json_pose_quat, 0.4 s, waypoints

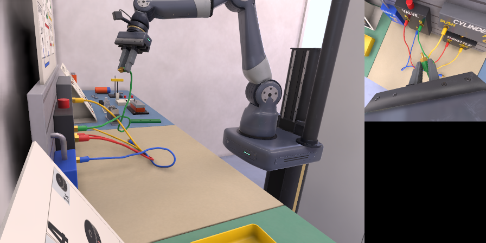R 589 -87 1155, 37 31 -88, 64 -77 0, 16. Base. Camera 755 705 1209, -42 -86 -27, -90 42 7
{"arm": {"position": [0.589, -0.087, 1.155], "rotation": [0.084, -0.912, -0.327, -0.232], "gripper": 0.016}, "base": [0.000, 0.000, 0.000]}

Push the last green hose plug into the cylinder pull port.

{"arm": {"position": [0.634, -0.180, 1.161], "rotation": [0.045, -0.951, -0.177, -0.251], "gripper": 0.000}}
